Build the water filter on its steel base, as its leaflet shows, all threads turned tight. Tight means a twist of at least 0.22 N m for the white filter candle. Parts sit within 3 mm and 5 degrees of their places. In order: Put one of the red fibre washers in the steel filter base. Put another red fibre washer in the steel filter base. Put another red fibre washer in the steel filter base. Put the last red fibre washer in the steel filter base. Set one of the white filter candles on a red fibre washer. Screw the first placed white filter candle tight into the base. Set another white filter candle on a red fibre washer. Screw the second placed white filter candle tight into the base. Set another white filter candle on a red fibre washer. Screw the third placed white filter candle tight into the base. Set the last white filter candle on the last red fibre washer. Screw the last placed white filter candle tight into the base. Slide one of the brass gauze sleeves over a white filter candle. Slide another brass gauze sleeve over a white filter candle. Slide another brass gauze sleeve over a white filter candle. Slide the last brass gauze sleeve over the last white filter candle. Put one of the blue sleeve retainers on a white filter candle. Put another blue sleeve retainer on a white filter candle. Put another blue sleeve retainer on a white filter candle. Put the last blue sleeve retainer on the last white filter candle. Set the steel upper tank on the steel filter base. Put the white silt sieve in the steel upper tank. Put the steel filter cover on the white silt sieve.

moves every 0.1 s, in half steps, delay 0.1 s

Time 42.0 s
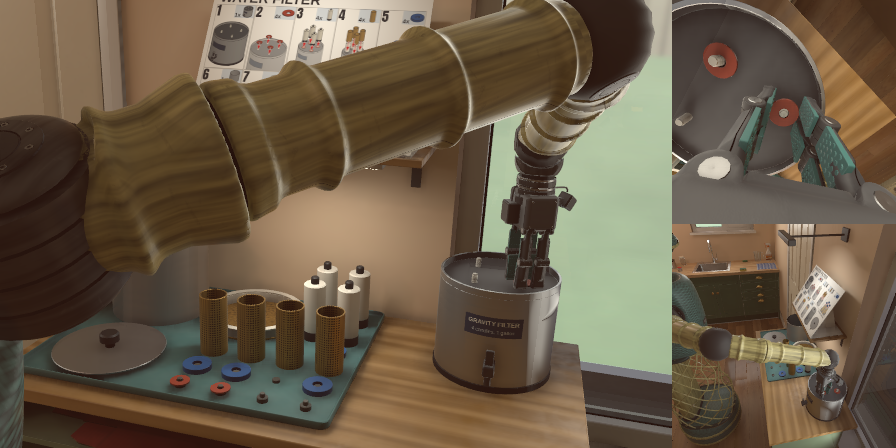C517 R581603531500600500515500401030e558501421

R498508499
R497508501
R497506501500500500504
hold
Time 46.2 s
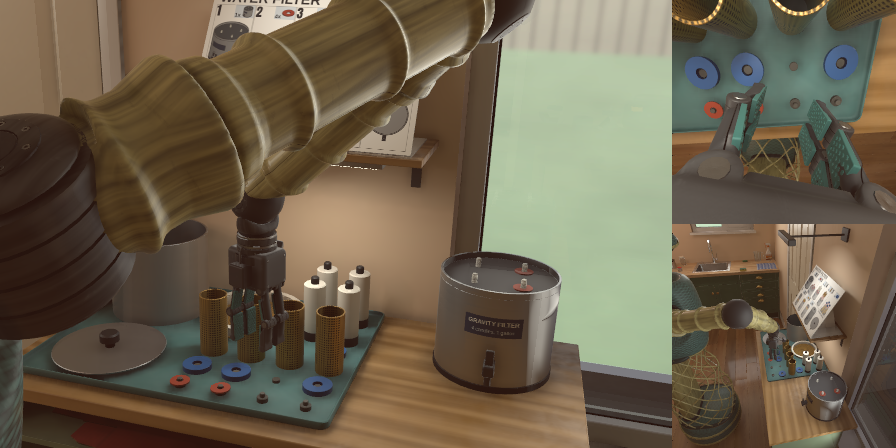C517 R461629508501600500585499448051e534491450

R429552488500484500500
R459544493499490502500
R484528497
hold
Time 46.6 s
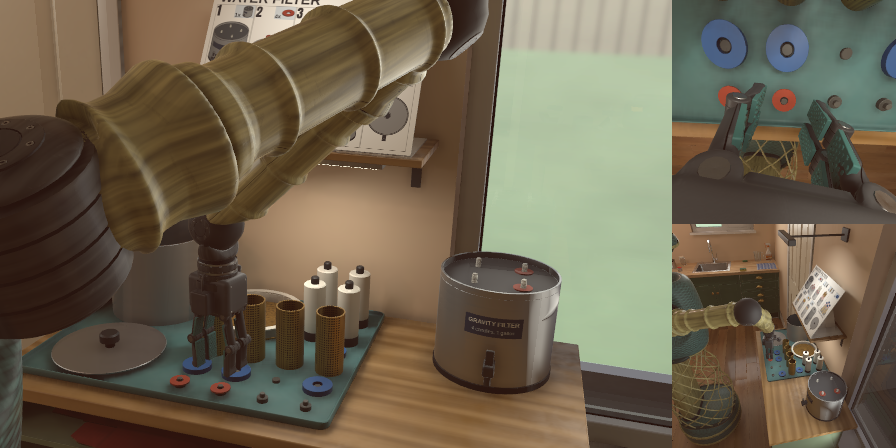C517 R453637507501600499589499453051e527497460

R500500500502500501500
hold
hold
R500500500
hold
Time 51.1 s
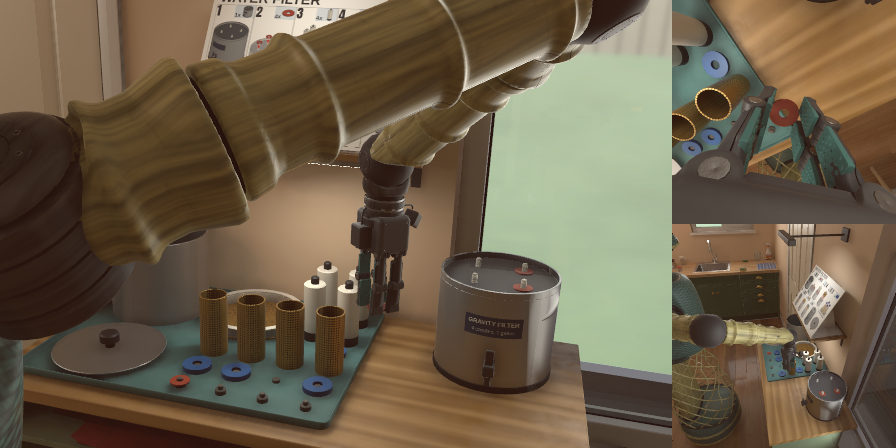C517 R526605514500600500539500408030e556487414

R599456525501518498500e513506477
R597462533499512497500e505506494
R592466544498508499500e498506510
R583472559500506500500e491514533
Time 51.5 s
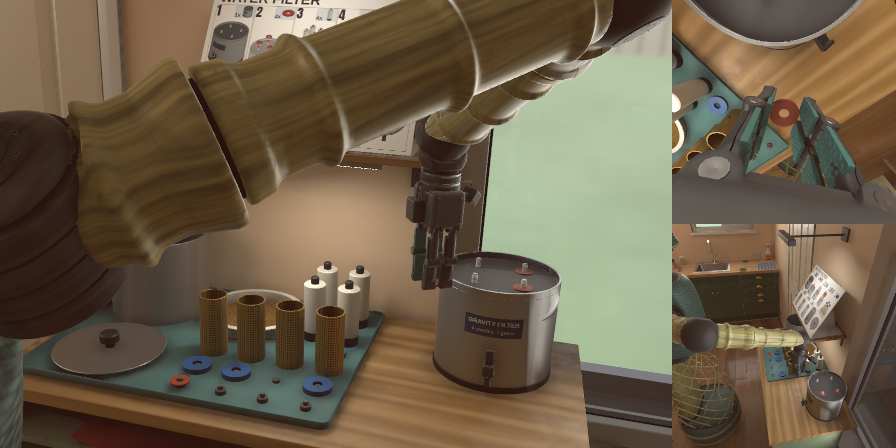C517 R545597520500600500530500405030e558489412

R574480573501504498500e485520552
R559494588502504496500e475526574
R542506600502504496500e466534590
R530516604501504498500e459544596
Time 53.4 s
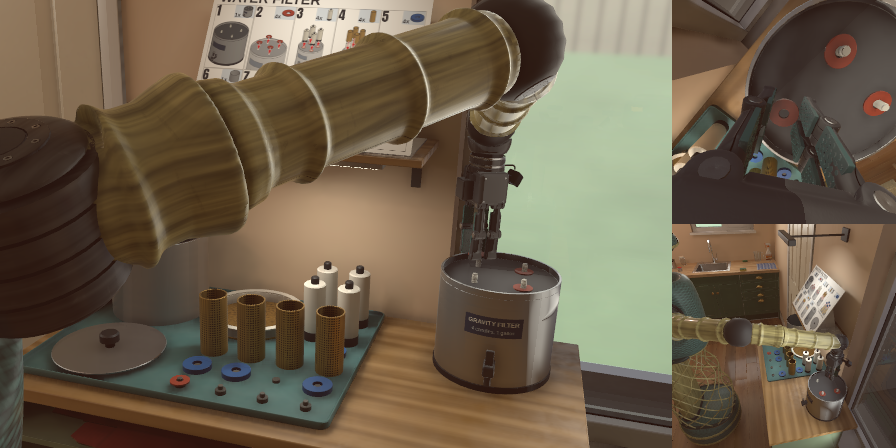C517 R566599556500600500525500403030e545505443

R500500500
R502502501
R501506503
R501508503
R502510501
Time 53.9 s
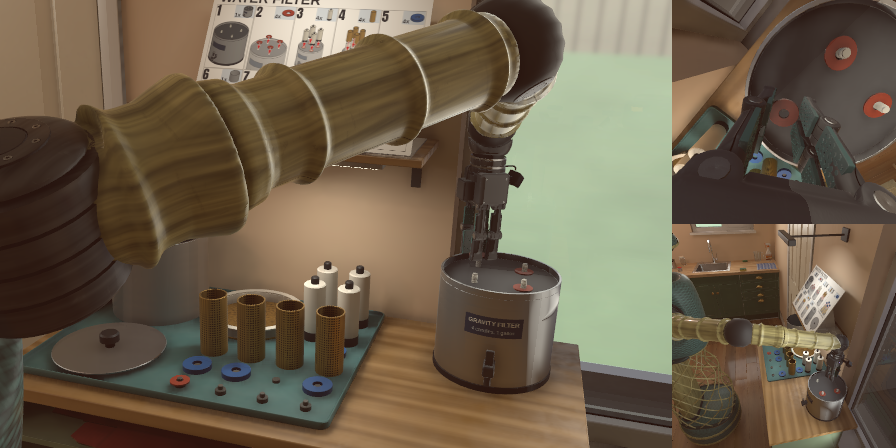C517 R566600557500600500525500403030e545506444

R500510500
R498510499
R498510499
R498508499
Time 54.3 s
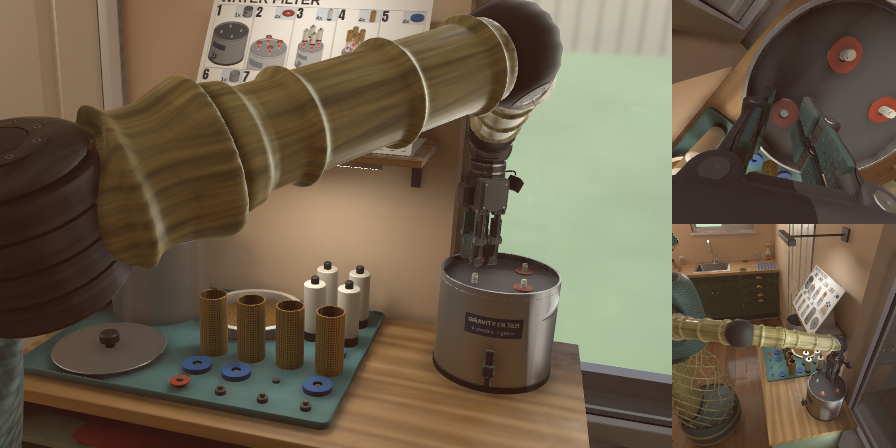C517 R566603557500600500525500403030e545507445

R500508500
R500506500
hold
hold
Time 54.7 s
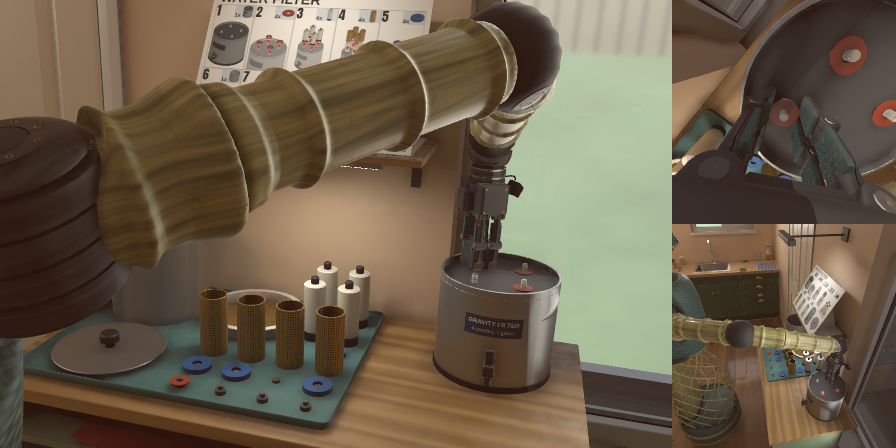C517 R566605557500600500525500403030e545508445

hold
hold
R497498501501500498512
hold
R498498499500500500500
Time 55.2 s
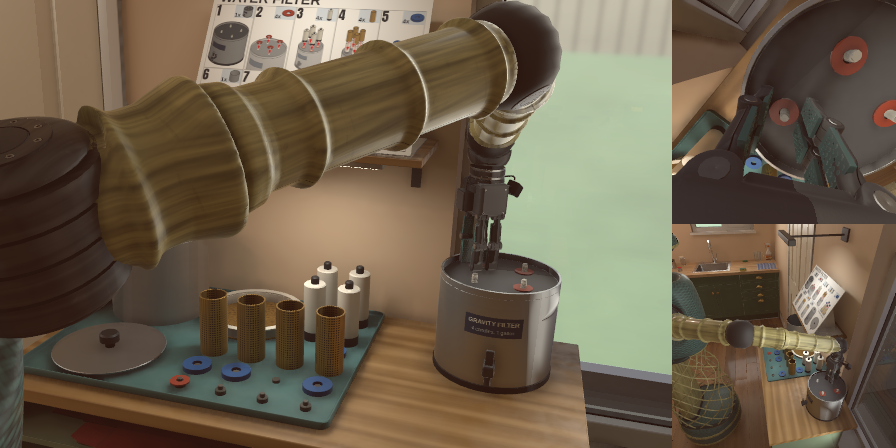C517 R566605557501600500525500403042e545507445

hold
R499498497
R495486491
R490472478
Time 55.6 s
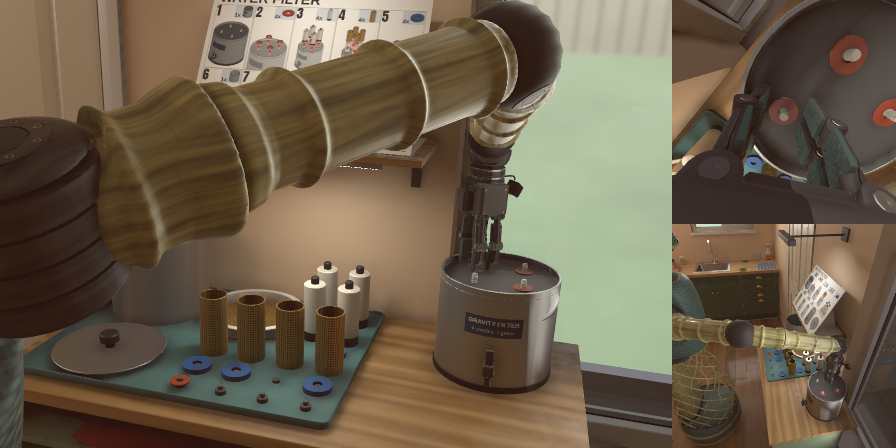C517 R566604556500600500525500403042e545506444

R479462449499500502500
R470460421498500504500e538452421
R464464405498500505500e545458406
R459472400497496507500
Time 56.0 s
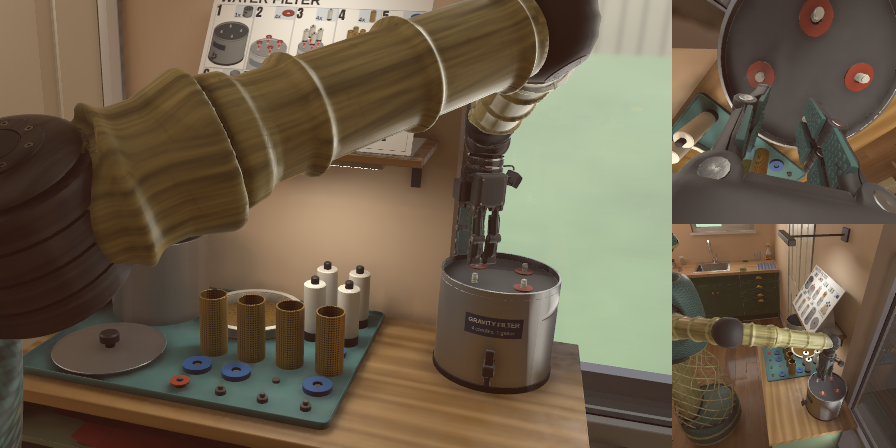C517 R559595538498600500525500403042e553496428

R447482404498492510500
R432492412495490511500
R418504428495488511500e519492447
R407514443495486511503e514502469
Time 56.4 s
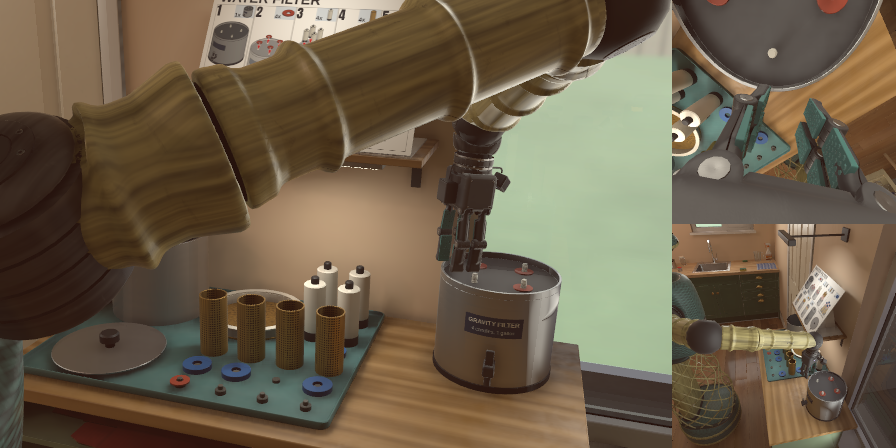C517 R544595520492600498533501406042e559491412

R400524459493484510500e505506494
R394532472493484510500
R393538484496482509500
R393538493498482505503
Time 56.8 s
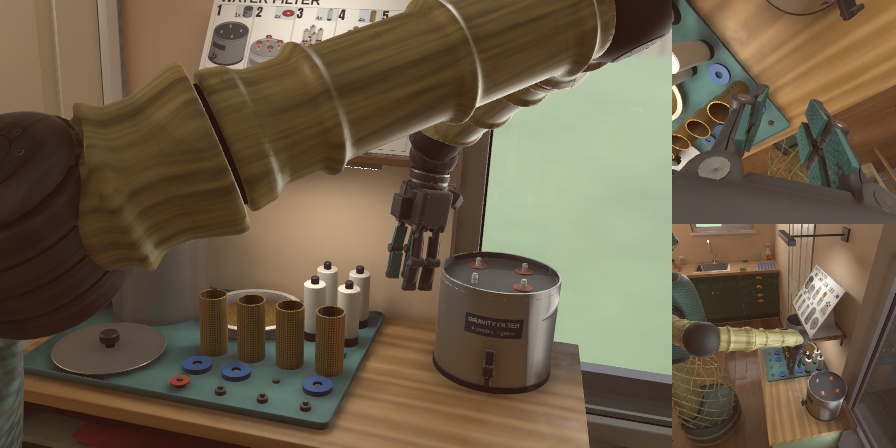C517 R522602514487599493545500411047e558492413

R394538496498482504500e480506548
R394538496499482502500e480510550
R394538496500480500500
R393538498503480497504
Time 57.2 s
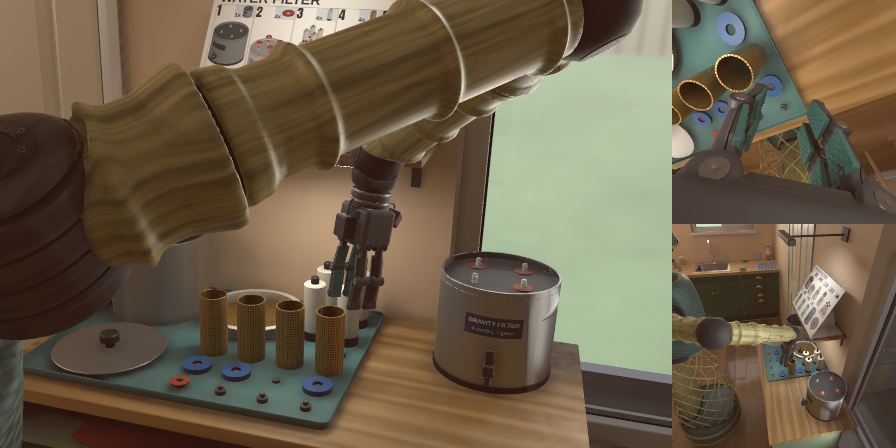C517 R502609514487599491556499417048e553492425

R393536498504480495500e460496563
R395534499504480495500e458498564
R395534499507480494500e449496569
R393534498507482494500e445494569
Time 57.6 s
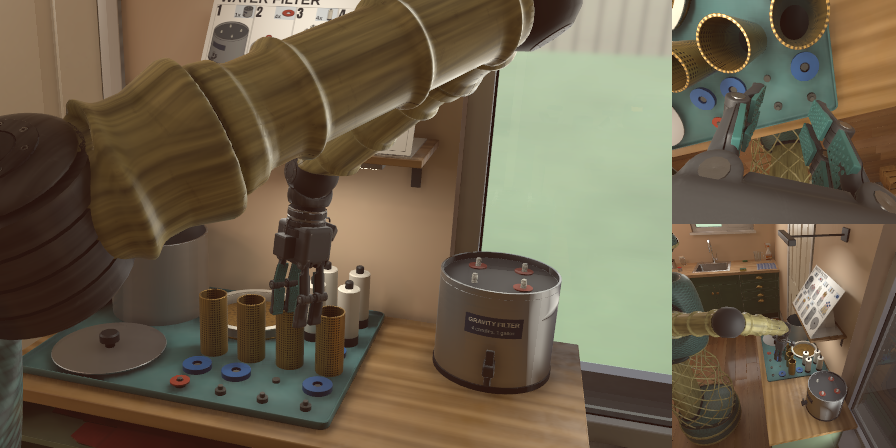C517 R476619513494600493570499428052e543491440

R393530498507482494500e437494570
R394530496507482494500e433494571
R394532496507484494500e428500571
R396536497506486496500e427506570
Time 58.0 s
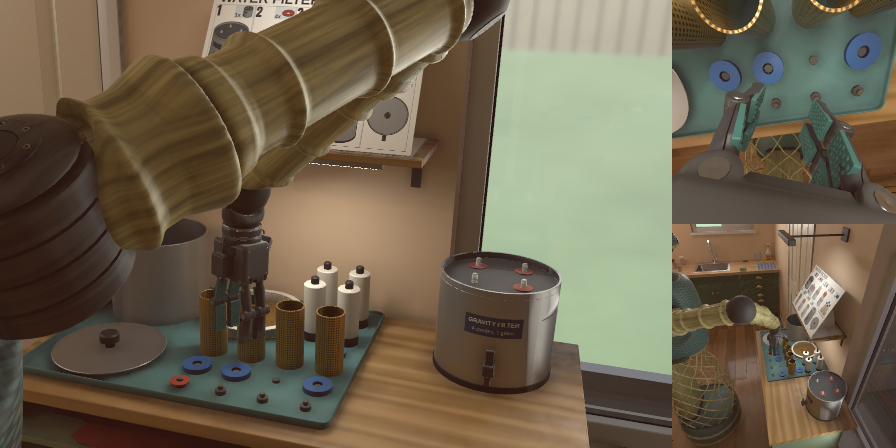C517 R455625513499600497577499437052e527490456

R401542497505486498500e426514567
R411544497505488498500e431520561
R438542496503492499500
R468532499502494501500
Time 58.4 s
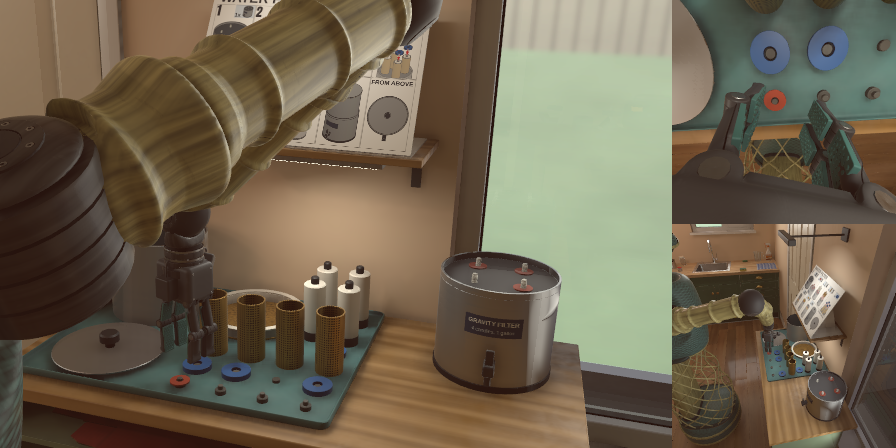C517 R436635512501600500583499444052e513494469

R489518500
hold
hold
hold
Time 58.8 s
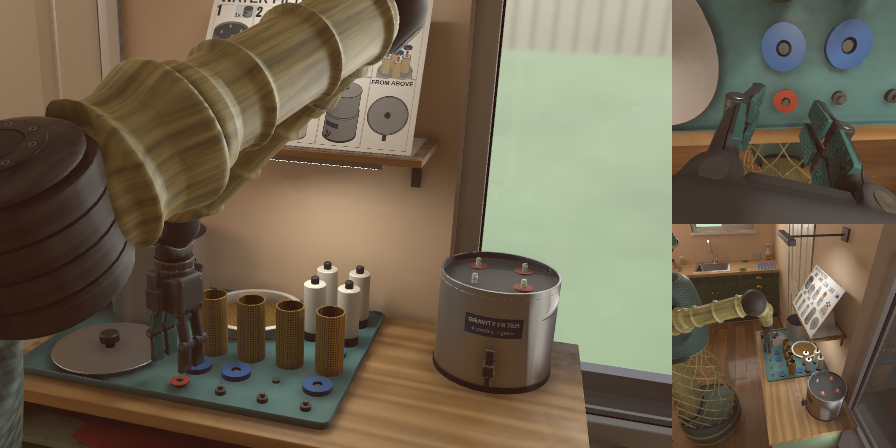C517 R435637512500600500583500445052e511495471

R502508501
R504518500
R503530499
R500536500e497528512
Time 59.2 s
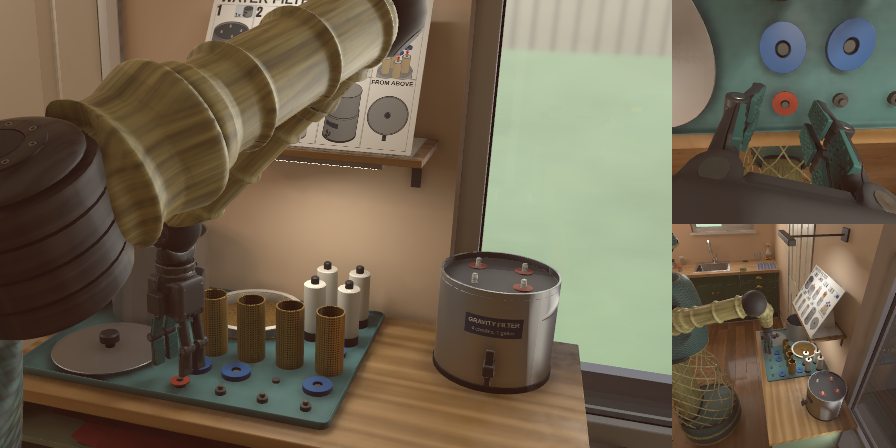C517 R436640512500600500583500445052e511498472

R500532500
R500522500
R501510498
hold
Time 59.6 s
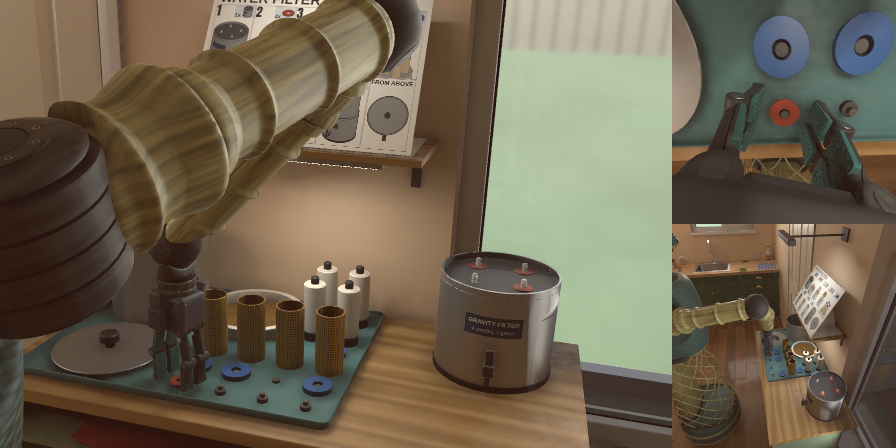C517 R436646512500600500583500445052e510502474

hold
R498500499500500500491
hold
hold
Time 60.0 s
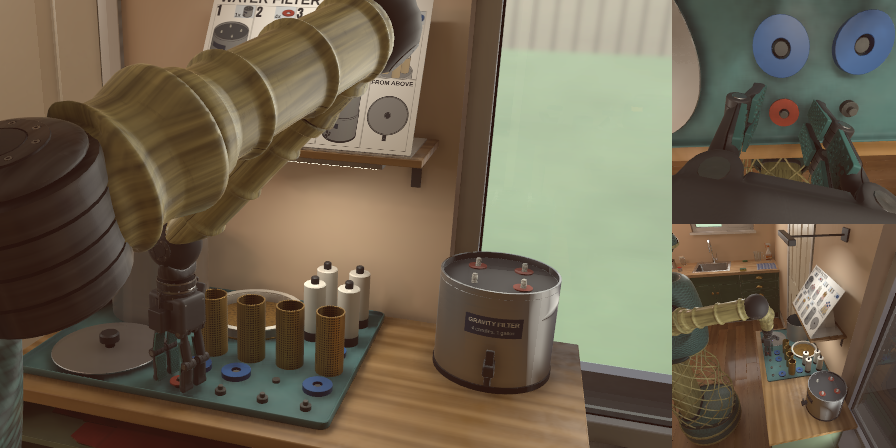C517 R436646512500600500583500445043e510501474

R500500500
R500502500500500500481
hold
hold
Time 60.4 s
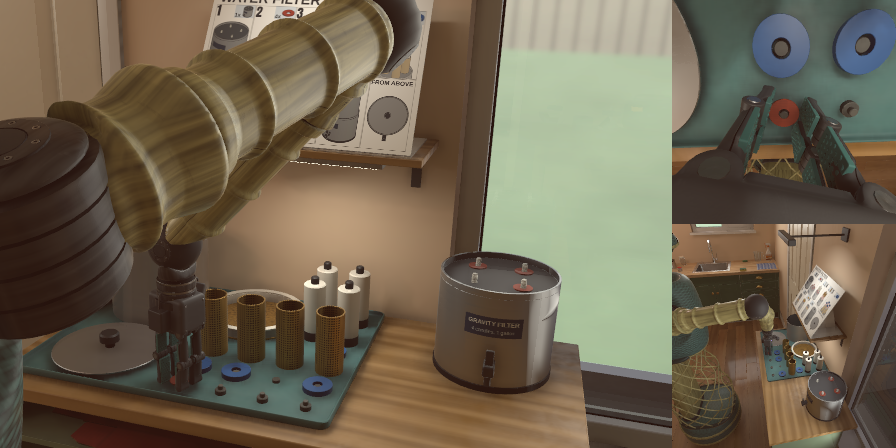C517 R436646512500600500583500445030e510502474

hold
hold
R500498500500500500493
R500498500500500500504
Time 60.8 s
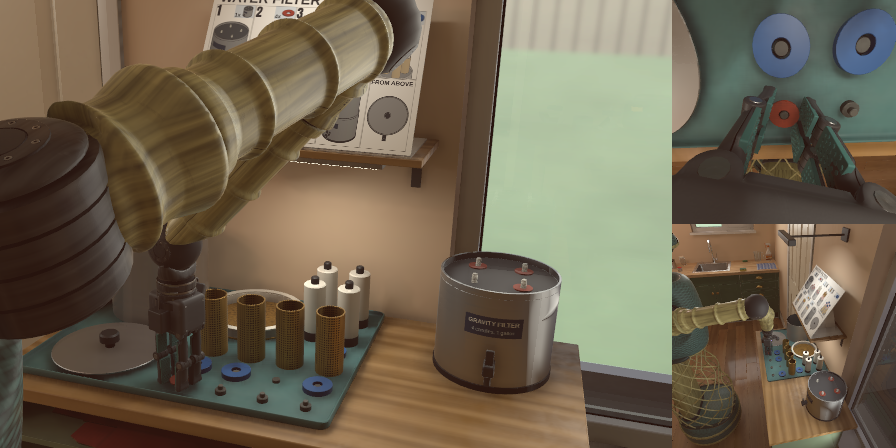C517 R436646512500600500583500445029e510502474

hold
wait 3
R500484500
R504466500
R526448501500504500500e528468471
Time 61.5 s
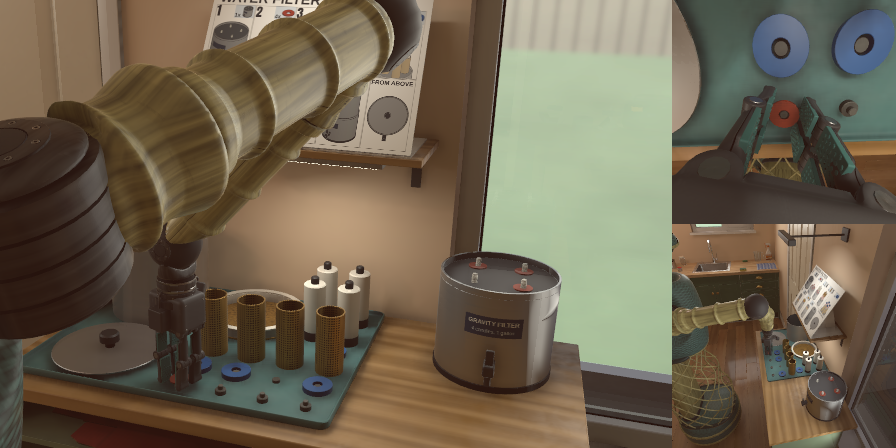C517 R436643512500600500583500445029e511499472

R552438502500506500500e550462452
R577442500500508500500e562464440
R594450501498510499500e566470436
R600454501498512499500e568474432
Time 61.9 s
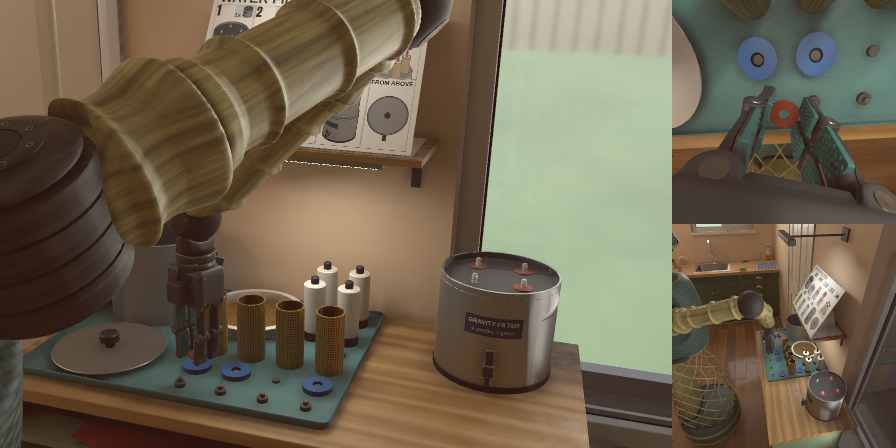C517 R449631512500600501580500441029e524491460

R600456501500512500500e565478429
R601458500500512500500e559478428
R602460498498514499500e556484429
R601456500499514497500e552486429
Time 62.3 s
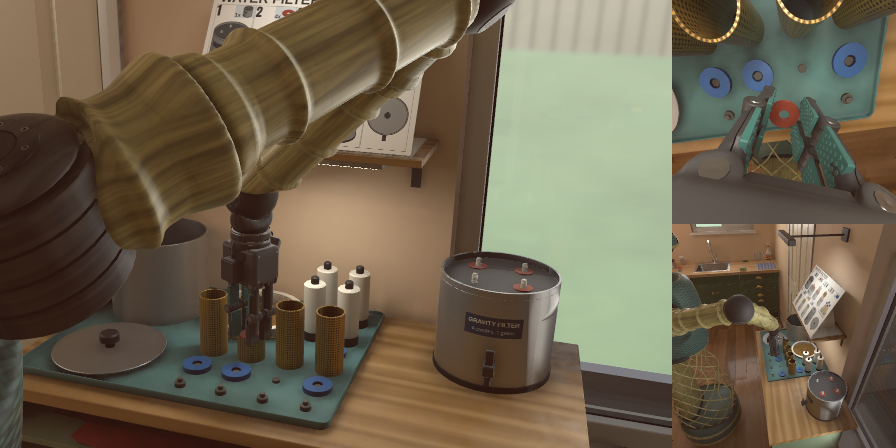C517 R474620512500600500573500432029e538487443

R599456499499514497500e548486427
R598458496500516500500e544488428
R601456495500516500500e541490429
R601456495499516497500e538492431
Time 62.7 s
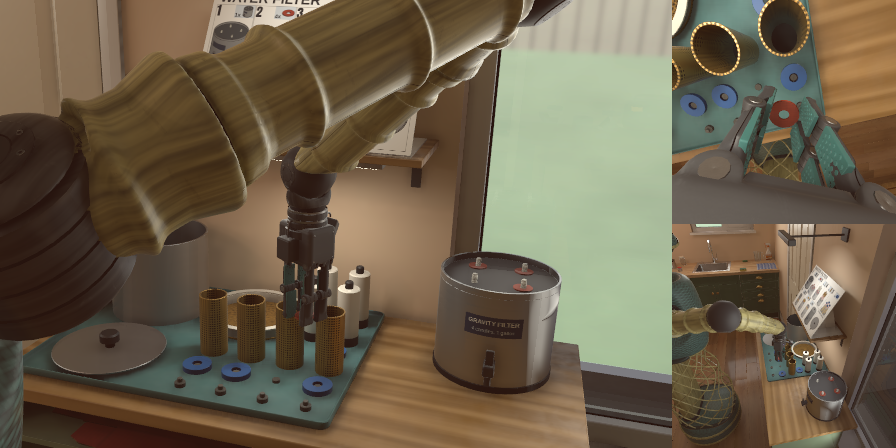C517 R494612512500600500566501425029e548484427

R600456497499516497500e533494436
R599458499498516499500e530498439
R598458501500518500500e525500445
R600462506501518498500e518500455
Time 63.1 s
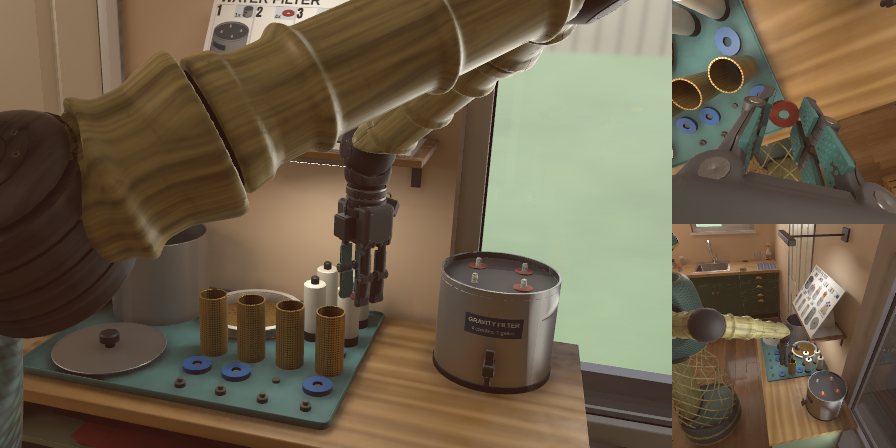C517 R519601511500600500555500416029e555484413

R601464515499516497500e514504469
R600472526498514499500
R599478538500514500500
R590490554501514498500
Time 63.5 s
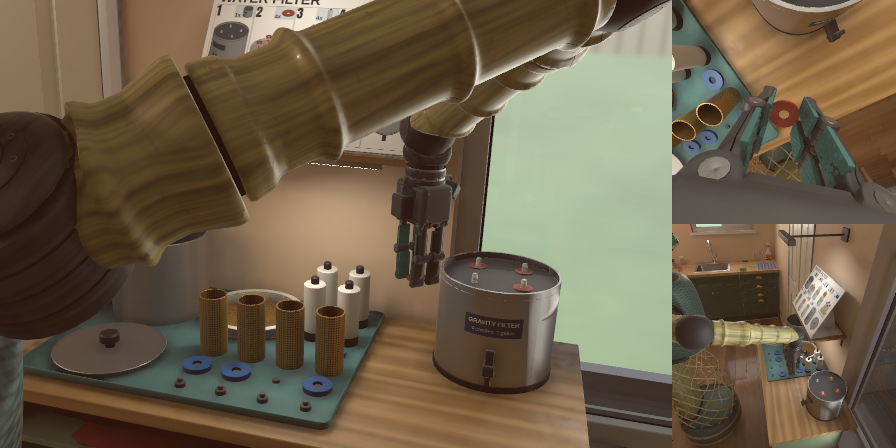C517 R539595515499600500546500411029e558486408

R581500569499514497500e488522550
R570510578499512497500e485530563
R559520577502510496500e483534567
R542522557
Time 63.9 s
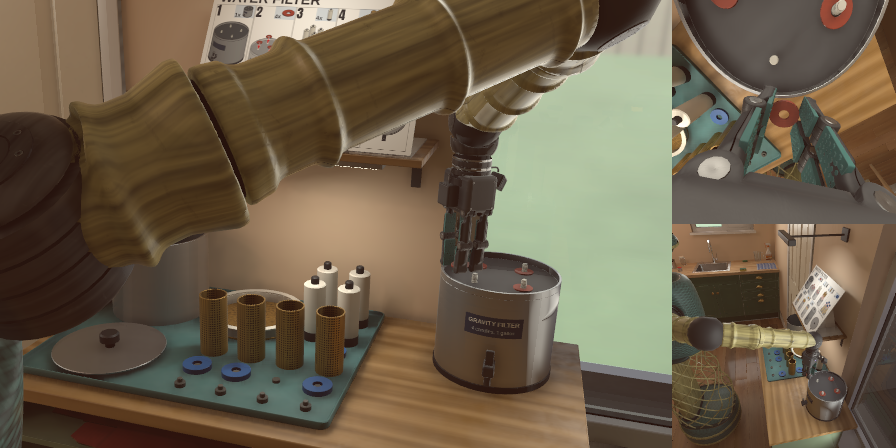C517 R556595530499600499537499407029e555492421

R523520532503502499500
R509512515
hold
R497498501501500498500
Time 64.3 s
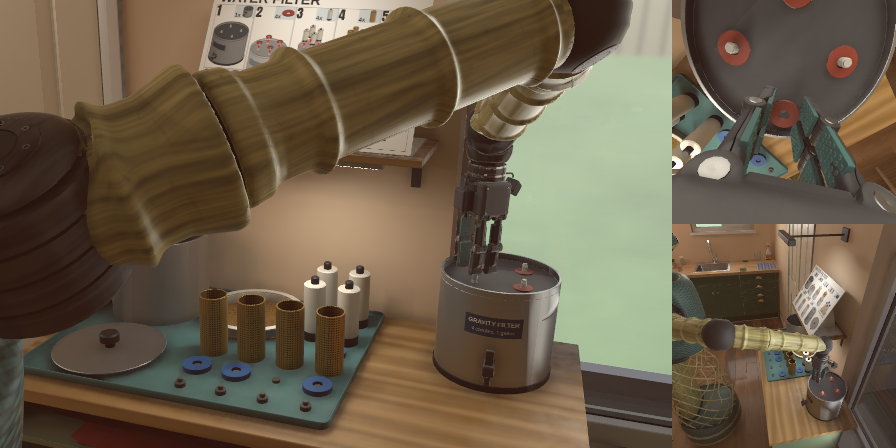C517 R562599536500600500535500406029e554496425

hold
hold
R496504498
R496508498
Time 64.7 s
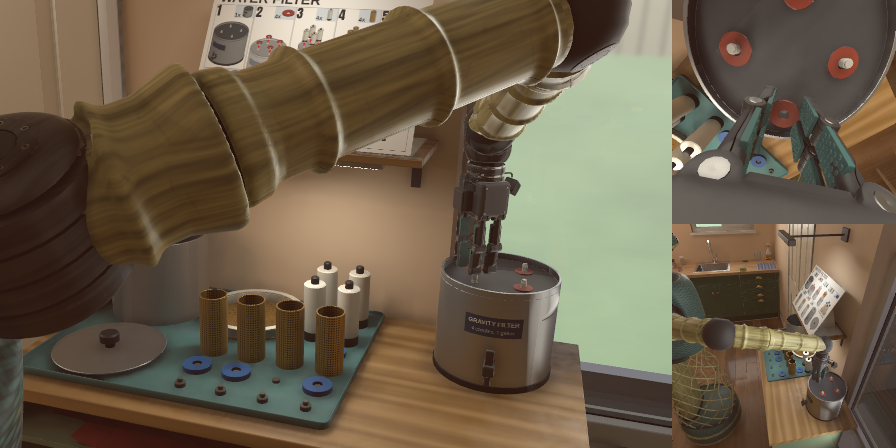C517 R561599536500600500535500406029e554495425

R498508499
R497508501
R496510500
R498510499
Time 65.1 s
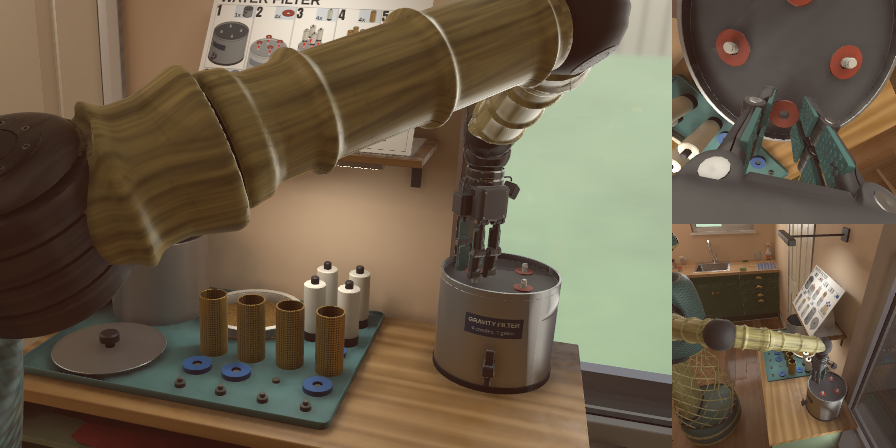C517 R561602536500600500535500406029e554496426

R498508499
R498510499
R498510499
R497508501
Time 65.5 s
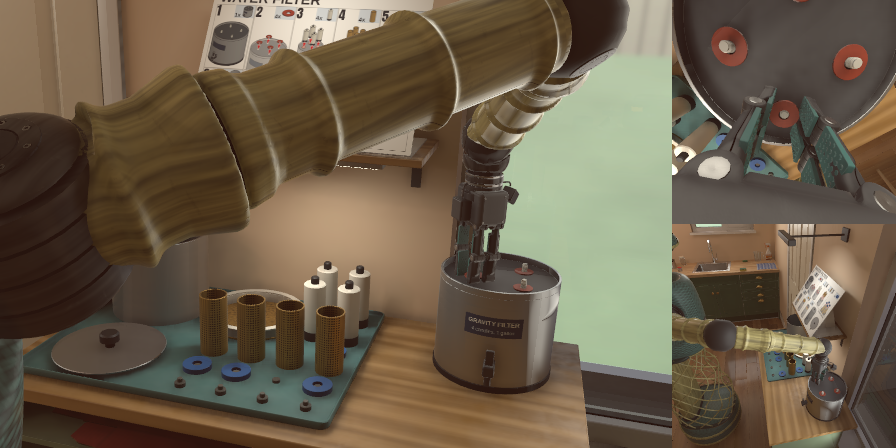C517 R561604536500600500535500406029e554497426

hold
R498500499
hold
hold
R497498501500500500513
